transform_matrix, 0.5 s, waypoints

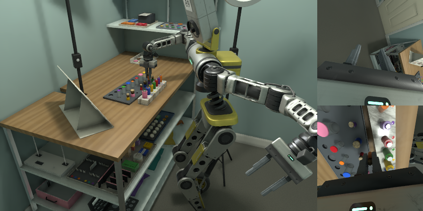R 323 -413 911, 1 0 -100, -89 45 -1, 11. L 63 757 1089, 71 4 -70, 45 -80 41, 50. Base. Camera 360 1239 1606, -6 -87 -49, -100 7 0
right matrix: -0.450 -0.893 0.008 0.323 -0.893 0.450 0.003 -0.413 -0.006 -0.006 -1.000 0.911; gripper: 0.011
left matrix: 0.538 0.448 0.714 0.063 0.604 -0.795 0.044 0.757 0.588 0.408 -0.699 1.089; gripper: 0.050
base: 0.000 0.000 0.000

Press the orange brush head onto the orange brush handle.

right matrix: -0.454 -0.891 0.000 0.243 -0.891 0.454 -0.002 -0.467 0.002 -0.001 -1.000 0.943; gripper: 0.000
left matrix: 0.540 0.445 0.714 0.063 0.600 -0.799 0.044 0.757 0.591 0.405 -0.698 1.089
